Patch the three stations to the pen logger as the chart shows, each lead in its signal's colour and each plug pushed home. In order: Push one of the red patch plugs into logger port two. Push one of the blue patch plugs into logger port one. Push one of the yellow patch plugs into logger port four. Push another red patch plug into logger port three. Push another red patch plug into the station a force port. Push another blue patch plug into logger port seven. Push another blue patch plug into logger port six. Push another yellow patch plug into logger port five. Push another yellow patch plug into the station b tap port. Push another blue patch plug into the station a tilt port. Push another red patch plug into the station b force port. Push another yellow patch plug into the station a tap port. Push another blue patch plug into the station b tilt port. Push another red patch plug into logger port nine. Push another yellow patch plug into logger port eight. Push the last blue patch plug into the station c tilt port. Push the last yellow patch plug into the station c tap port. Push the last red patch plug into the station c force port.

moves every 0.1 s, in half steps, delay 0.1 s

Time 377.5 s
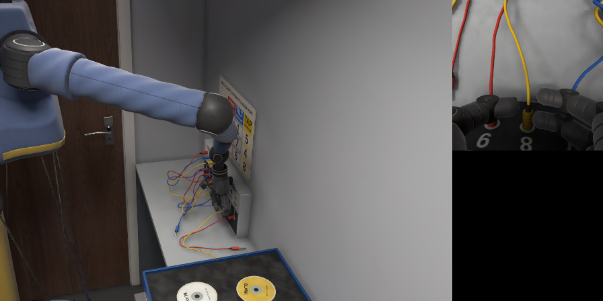C527 R509765642509600499470504595020t500478658i515520660m485520659e494621551

R495490503
Rm500501501
Rm500495499
hold
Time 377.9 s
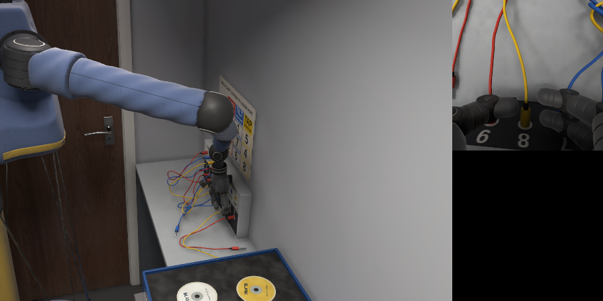C527 R509764642509600498469505595023t500478658i515520660m485526662e494620552

R497494499m500495499
R491478500
R481460499
R462456494500496504500
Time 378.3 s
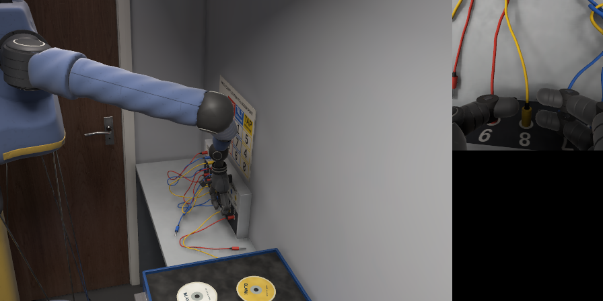C527 R507760642509600498469504595020t500478658i515520660m485521660e494618550

R445464487501488506500e495482475
R450480489501464506500e496482477
R465494494500438504500e498488488
R475502496499424503500e499490494
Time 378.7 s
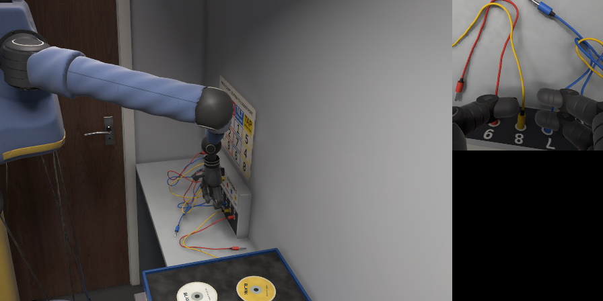C527 R498756640506600500451503587020t500478658i515520660m485521660e493614546

R477504496498422501500
R479504495498424501500
R477504496501422502500
R477504496501422502500e499490494
